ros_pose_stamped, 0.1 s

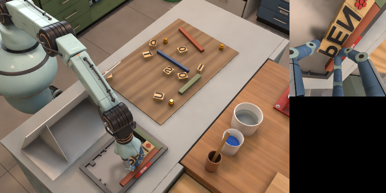R -174 -746 39, -1 -23 -97, -7 -97 23, 31, tips 0 -49 146, 8 6 147, -9 6 147. Base. Camera -575 -1094 1116, 49 37 -79, 61 -79 1
pose: {position: {x: -0.1745, y: -0.7465, z: 0.0385}, orientation: {x: 0.992, y: -0.037, z: -0.002, w: 0.117}}
gripper: {position: 0.0306}
thumb: {thumb_x: 0.0000, thumb_y: -0.0490, thumb_z: 0.1461}
index: {index_x: 0.0080, index_y: 0.0059, index_z: 0.1468}
middle: {middle_x: -0.0095, middle_y: 0.0056, middle_z: 0.1469}
base: {forward: 0.0000, left: 0.0000, turn_left: 0.000}

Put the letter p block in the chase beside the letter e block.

pose: {position: {x: -0.1741, y: -0.7466, z: 0.0384}, orientation: {x: 0.992, y: -0.038, z: -0.001, w: 0.117}}
gripper: {position: 0.0436}
thumb: {thumb_x: 0.0000, thumb_y: -0.0760, thumb_z: 0.1431}
index: {index_x: 0.0098, index_y: 0.0016, index_z: 0.1459}
middle: {middle_x: -0.0055, middle_y: 0.0016, middle_z: 0.1459}
